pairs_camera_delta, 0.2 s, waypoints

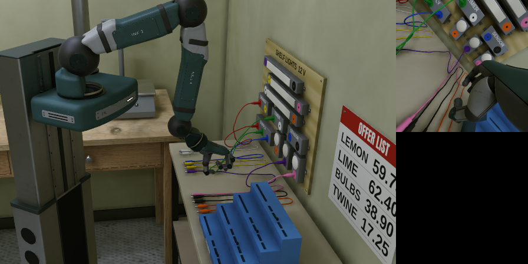R 74 141 1534, 13 92 37, 95 -22 20, 19, tips 17 23 106, 17 71 108, 7 44 74. Base. Camera 854, 2 -91 -41

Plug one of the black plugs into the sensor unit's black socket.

position x=-20 y=+7 z=-8 rotation rx=-10.2 ry=-8.8 rz=-9.1 grip=+1 thumb thumb_x=+0 thumb_y=+0 thumb_z=+0 index index_x=+0 index_y=+0 index_z=+0 middle middle_x=+0 middle_y=+0 middle_z=+0 | base forward=+0 left=+0 turn_left=+0.0
